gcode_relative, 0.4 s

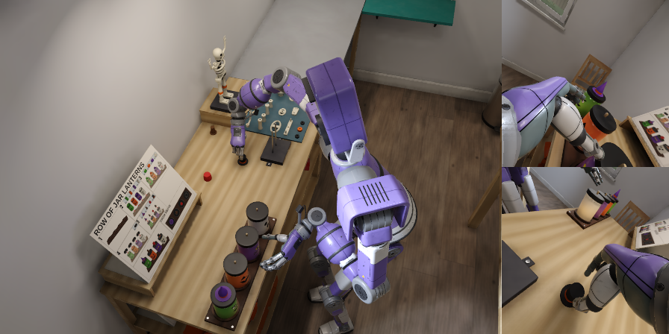R 321 -507 66, 0 1 -100, 29 96 1, 31, tips 15 15 124, 15 78 125, 6 44 74, -10 40 66. L 342 61 164, 90 -24 -37, -26 -96 0, 96, tips 15 9 124, 21 -103 125, 4 -103 125, -12 -104 121. Base. Camera 469 814 1552, -9 -63 -77, -98 20 -6

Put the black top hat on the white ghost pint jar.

T1 G91 G1 X-0.2 Y-2.5 Z-20.4 A-0.9 B0.2 C0.1 S23.0
T1 M100 (thumb) -0.1 5.1 0.0
T1 M100 (index) 0.0 -5.2 0.0
